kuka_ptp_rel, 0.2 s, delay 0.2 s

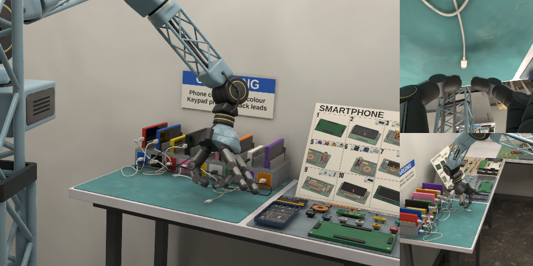R joints 15 68 -35 86 28 60 62, 536 -420 46, -40 12 -91, -47 -88 9, 14, tips 0 -20 158, 30 125 157, 0 18 160, -30 123 159. Torso joints 645. Camera -938 -542 495, 97 10 -20, 12 -99 5

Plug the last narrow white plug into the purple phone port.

PTP_REL {A1 0.20, A2 1.75, A3 -0.05, A4 -1.20, A5 1.10, A6 -0.06, A7 0.14}
GRIP(14.3)
